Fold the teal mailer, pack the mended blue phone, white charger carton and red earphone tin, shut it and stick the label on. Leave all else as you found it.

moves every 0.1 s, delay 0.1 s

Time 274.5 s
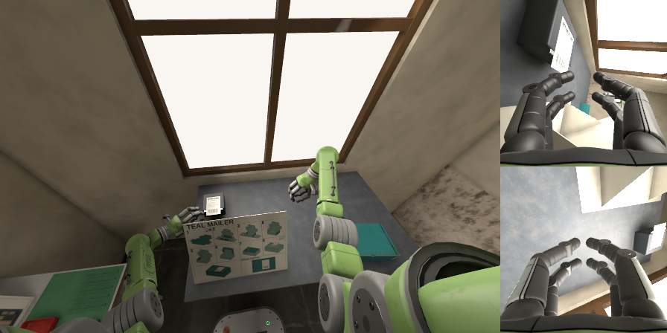C545 R554669367466593489406465498007t519488647i518512646m482511647r482489647e559617298 L438687351569526568519403518028t518522646i518478647m482478647r482522647e434630255

L508545507
L511535511500500500500
L516520514
L518507515
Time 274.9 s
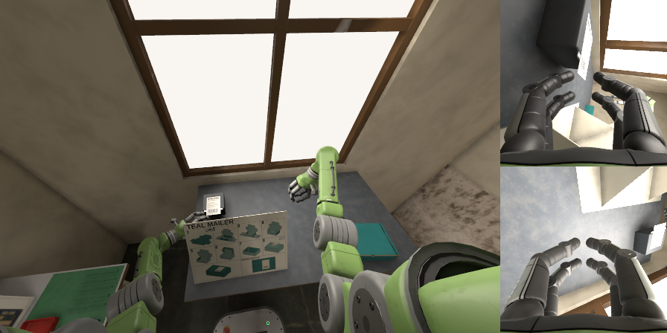C545 R554669366466593489406465498007t519488647i518512646m482511647r482489647e559617298 L443701354570525567517403517028t518522646i518478647m482478647r482522647e430634265

L512500509
L504498502
hold
hold
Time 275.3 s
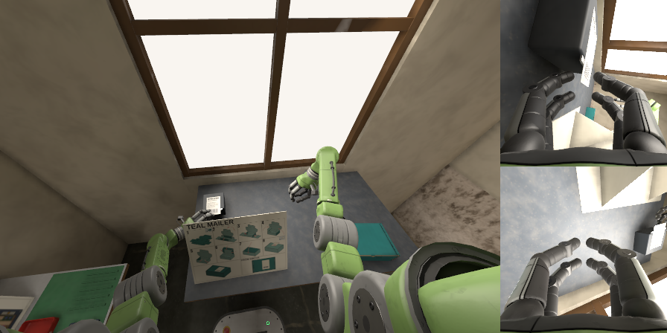C545 R554669366466593489406465498007t519488647i518512646m482511647r482489647e559617298 L446702358569525567518403518028t518522646i518478647m482478647r482522647e431634266

hold
hold
hold
L500499499
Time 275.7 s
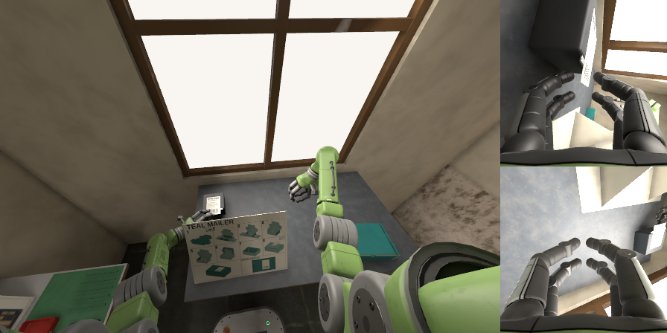C545 R554669366466593489406465498007t519488647i518512646m482511647r482489647e559617298 L446702358569526567518403518028t518522646i518478647m482478647r482522647e431634266

hold
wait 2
Lt500496500i500505500m500505500r500495500
hold
Lt500496500i500505500m500506500r500495500
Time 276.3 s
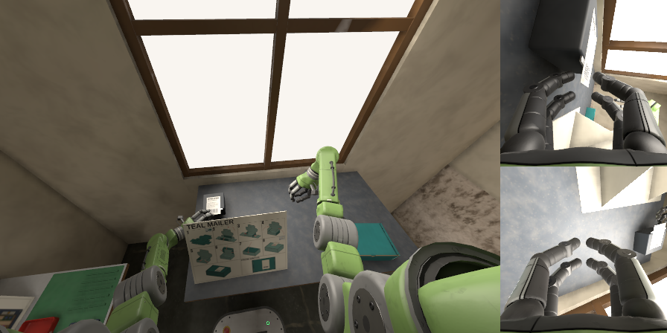C545 R554669366466593489406465498007t519488647i518512646m482511647r482489647e559617298 L446702358569526567518403518020t518518646i518482647m482482647r482518647e431634266

Lt500496500i500505500m500506500r500495500
Lt500496500i500505500m500506500r500495500
Lt500496500i500505500m500506500r500495500
Lt500496501i500505500m500506500r500495500
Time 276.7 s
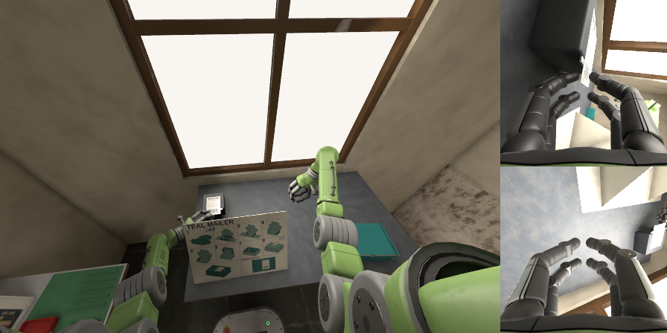C545 R554669366466593489406465498007t519488647i518512646m482511647r482489647e559617298 L446702358569526567518403518011t518514646i518487647m482488647r482513647e431634266

Lt500496501i500505500m500506500r500495500
Lt500495500i500506500m500506500r500495500
Lt500494500i500506500r500495500
L499491501t500496499i500503499m500502499e502500496
